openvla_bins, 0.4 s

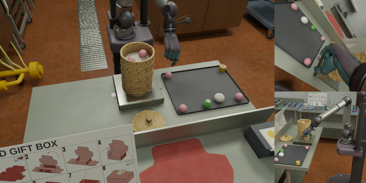R 168 -160 1060, -16 70 70, 30 71 -64, 33, tips 15 14 124, 15 80 125, 7 43 74, -10 40 66, -21 39 60. Base. Camera 775, 0 -69 -72

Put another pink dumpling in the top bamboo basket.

128 144 144 125 131 137 87 128 128 128 128 128 128 128 128 128 128 128 128 128 128 128 128 128 128
